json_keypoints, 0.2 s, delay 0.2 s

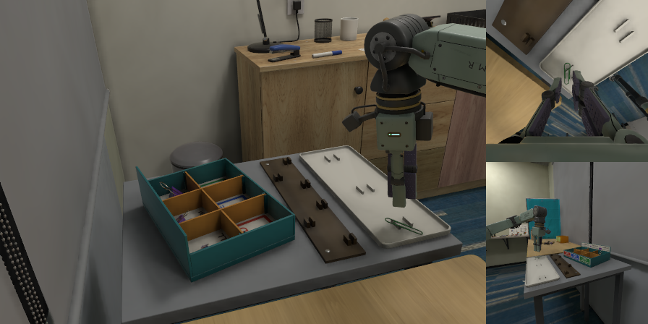R 596 -17 76, -10 9 -99, -69 -72 0, 19. Base. Camera 991 464 441, -23 -86 -46, -96 28 -5
{"arm": {"points": [608.2, -28.0, 195.2, 609.5, -2.5, 76.4, 582.5, -30.7, 76.5]}, "base": [0.0, 0.0, 0.000]}

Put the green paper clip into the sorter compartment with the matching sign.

{"arm": {"points": [614.4, -34.0, 158.3, 615.7, -8.5, 39.5, 588.7, -36.7, 39.5]}, "base": [-0.2, 0.1, 0.000]}
